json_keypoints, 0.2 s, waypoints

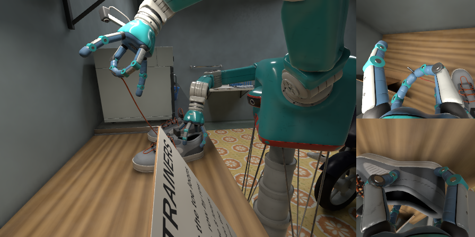R 372 196 62, 8 41 -91, -99 13 -3, 83, tips 0 -50 123, 55 0 123, 0 47 123, -56 0 123. L 459 480 342, 34 52 -78, 91 -39 13, 0, tips 0 6 112, 75 0 122, 0 -7 111, -74 0 123. Base. Camera 207 803 364, 31 -90 -30, -95 -32 -3
{"right": {"points": [362.8, 146.5, 170.9, 423.2, 189.3, 63.3, 320.7, 202.5, 60.7], "thumb": [0.0, -49.5, 123.1], "index": [55.3, 0.0, 122.8], "middle": [0.0, 47.2, 123.1], "ring": [-56.4, 0.0, 123.0]}, "left": {"points": [419.0, 417.3, 435.7, 468.4, 476.3, 343.1, 450.2, 484.0, 340.4], "thumb": [0.0, 6.2, 111.6], "index": [75.0, 0.0, 121.8], "middle": [0.0, -6.6, 111.4], "ring": [-74.3, 0.0, 122.5]}, "base": [0.0, 0.0, 0.000]}

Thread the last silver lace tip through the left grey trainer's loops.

{"right": {"points": [363.4, 146.2, 170.0, 415.9, 190.3, 62.1, 328.3, 201.7, 60.3], "thumb": [1.0, -20.5, 118.1], "index": [8.3, 2.0, 110.8], "middle": [10.0, 1.3, 107.0], "ring": [-20.4, 2.0, 119.0]}, "left": {"points": [414.4, 421.6, 406.7, 461.9, 455.7, 301.5, 447.5, 469.5, 301.3], "thumb": [0.0, -2.9, 104.4], "index": [74.9, 0.0, 122.5], "middle": [0.0, 6.5, 100.3], "ring": [-75.4, 0.0, 121.6]}, "base": [0.2, 0.0, 0.000]}
